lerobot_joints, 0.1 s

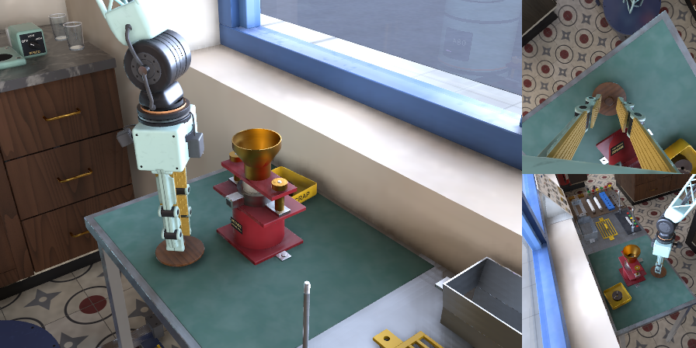R joints 53 40 118 0 21 -10, 433 -537 55, 0 0 -100, 68 73 0, 40. Torso joints 163. Base. Camera 68 -1357 677, 49 72 -49, 82 -57 -2
{"j1.pos": 53.1, "j2.pos": 40.4, "j3.pos": 118.0, "j4.pos": -0.4, "j5.pos": 21.4, "j6.pos": -9.8, "grip.pos": 23, "t1.pos": 162.8, "forward.pos": 0.0, "left.pos": 0.0, "turn_left.pos": 0.0}

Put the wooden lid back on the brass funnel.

{"j1.pos": 53.1, "j2.pos": 41.3, "j3.pos": 118.1, "j4.pos": -0.5, "j5.pos": 20.4, "j6.pos": -9.7, "grip.pos": 23, "t1.pos": 162.9, "forward.pos": 0.1, "left.pos": 0.0, "turn_left.pos": 0.0}
